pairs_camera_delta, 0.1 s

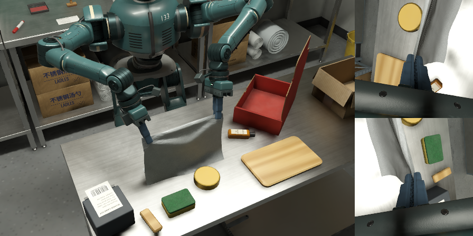R -92 67 1160, 36 85 38, 40 23 -89, 3. L 135 -10 1250, 0 97 24, -40 -22 89, 2. Base. Camera 994, 0 -76 -65

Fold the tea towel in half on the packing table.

R: position x=+5 y=-27 z=-29 rotation rx=-5.4 ry=+2.0 rz=-1.9 grip=+2 | L: position x=+7 y=-26 z=-30 rotation rx=-5.0 ry=+1.8 rz=-2.1 grip=-2
